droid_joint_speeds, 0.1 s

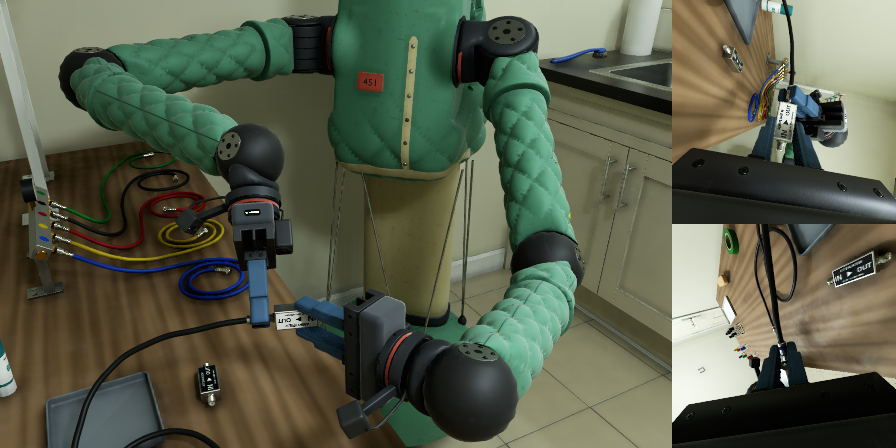R joints 92 27 -93 93 -125 53 142, 960 61 133, 67 34 -66, -59 -30 -75, 10. L joints 57 16 -24 57 -59 100 15, 945 115 131, -35 -93 -5, -6 -3 100, 24. Torso joints 551. Camera 1457 336 534, -84 -30 -45, -33 94 -1

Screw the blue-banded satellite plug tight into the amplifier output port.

[0.02, -0.03, 0.00, -0.03, 0.10, 0.08, -0.03, 1.00, 0.01, 0.02, -0.02, 0.04, -0.07, -0.01, -0.10, 1.00, 0.001]
